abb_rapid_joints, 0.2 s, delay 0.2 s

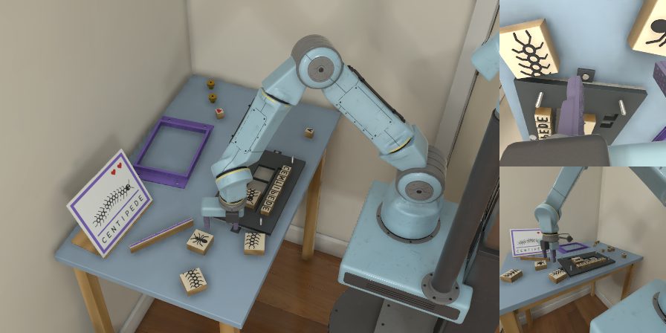R joints -8 39 27 114 -41 40 -66, 469 218 67, 0 -1 -100, 93 37 0, 61. Torso joints 461. Base. Camera 34 1140 1331, 27 -64 -72, -92 -39 0
MoveAbsJ [-8.0,38.7,27.1,114.2,-41.3,39.9,-65.7], vmax, fine, tool0;
g_MoveTo 61.4;
Set_torso [461.5];
Set_base [0.0,0.0,0.0];

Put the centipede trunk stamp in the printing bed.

MoveAbsJ [-18.4,47.0,30.8,98.0,-46.6,51.7,-78.6], vmax, fine, tool0;
